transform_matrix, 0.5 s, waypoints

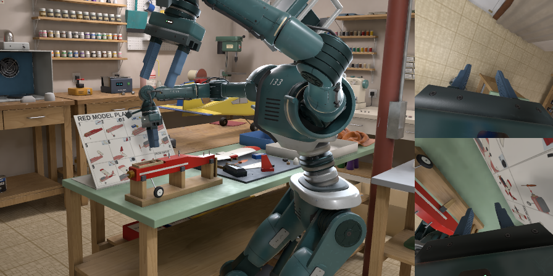R 453 -443 144, -12 20 -97, 27 -94 -23, 48. L 485 413 466, 35 7 -93, 69 -70 21, 56. Base. Camera 535 1293 517, -17 -97 -19, -99 17 2
right matrix: 0.955 0.268 -0.123 0.453 0.289 -0.936 0.199 -0.443 -0.062 -0.226 -0.972 0.144; gripper: 0.048
left matrix: 0.637 0.687 0.349 0.485 0.715 -0.696 0.065 0.413 0.288 0.208 -0.935 0.466; gripper: 0.056
base: 0.000 0.000 0.000

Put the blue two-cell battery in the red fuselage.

right matrix: 0.955 0.268 -0.124 0.453 0.289 -0.936 0.199 -0.443 -0.062 -0.226 -0.972 0.144
left matrix: 0.637 0.687 0.349 0.486 0.715 -0.696 0.065 0.413 0.287 0.208 -0.935 0.465
base: 0.036 0.031 -0.270
